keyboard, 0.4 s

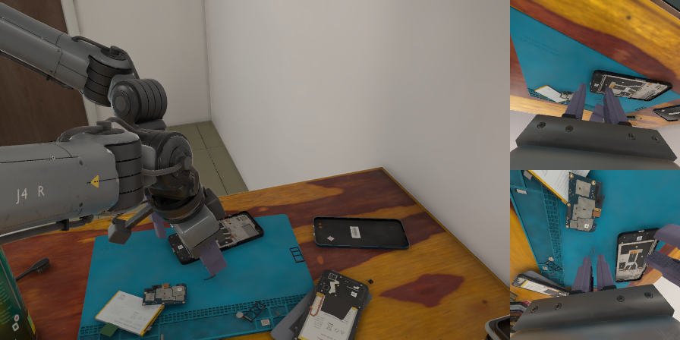R -65 476 492, 26 95 16, -52 0 85, 13. L -135 469 563, 24 86 -44, 88 0 48, 34. Base. Camera 513, 0 54 84, 100 0 0

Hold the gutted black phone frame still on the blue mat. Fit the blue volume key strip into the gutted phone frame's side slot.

R> d1 f9 L> d1 f10 x5
